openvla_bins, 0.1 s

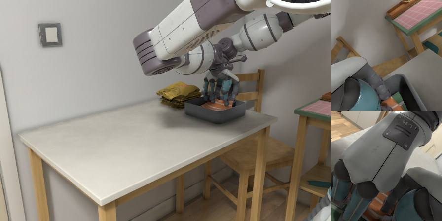R 226 -56 1424, 0 95 31, -72 21 -66, 0, tips 22 51 151, 30 70 154, 6 69 152. L 283 -39 1367, 0 95 31, -72 21 -66, 0, tips 21 -50 152, 30 -70 154, 6 -70 153. Camera 439, 0 -95 -30

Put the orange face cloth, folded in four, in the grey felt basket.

129 128 130 128 128 128 0 128 128 128 128 128 128 128 128 128 129 129 129 128 128 128 0 128 128 128 128 128 128 128 128 128
